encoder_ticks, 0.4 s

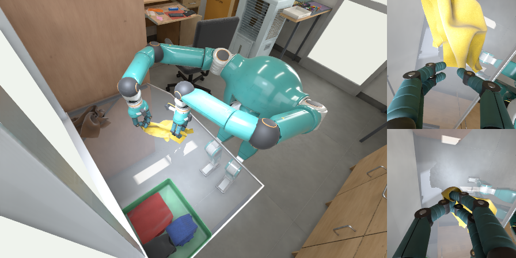R joints 101 71 -63 88 101 -101 -142, 531 -272 887, -17 4 -98, -98 -7 17, 0, tips 0 0 143, 12 4 146, -12 -6 144. L joints 131 23 -83 83 -75 85 -80, 440 -123 907, -1 0 -100, -97 -23 1, 20, tips 0 19 145, 12 -18 146, -12 -18 146. Torso joints 377. Base. Camera 814 228 1574, -50 -38 -78, -71 69 12
3201,2854,1331,3051,3195,903,436,0,0,0,143,12,4,146,-12,-6,144,3539,2308,1108,2987,1198,3019,1140,20,0,19,145,12,-18,146,-12,-18,146,377,0,0,2048

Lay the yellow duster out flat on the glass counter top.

3201,2853,1331,3050,3195,903,436,0,0,19,131,12,-14,137,-12,-16,137,3526,2306,1098,2977,1186,3009,1138,21,0,20,145,12,-19,146,-12,-18,146,377,0,0,2048
